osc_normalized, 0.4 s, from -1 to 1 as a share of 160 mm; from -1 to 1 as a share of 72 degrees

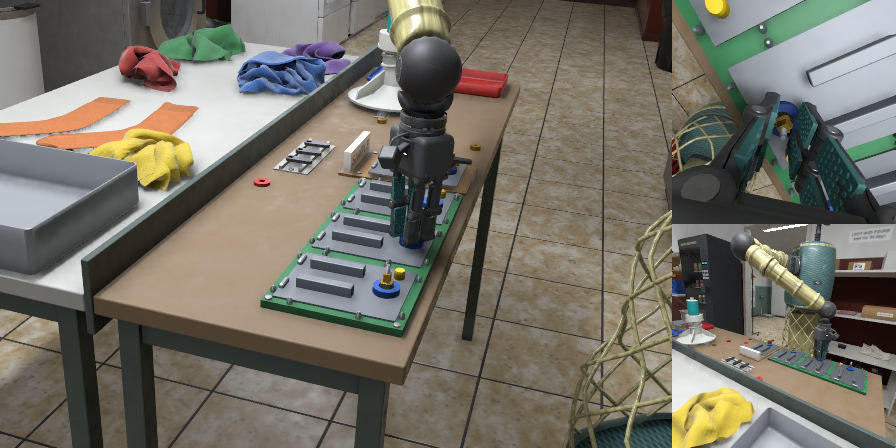R 638 -65 42, 0 0 -100, 25 -97 0, 20. Camera 1073 864 515, -29 -86 -42, -95 30 5

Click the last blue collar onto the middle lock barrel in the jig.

[-0.002, 0.002, -0.072, 0.000, 0.000, 0.000, 0.64]
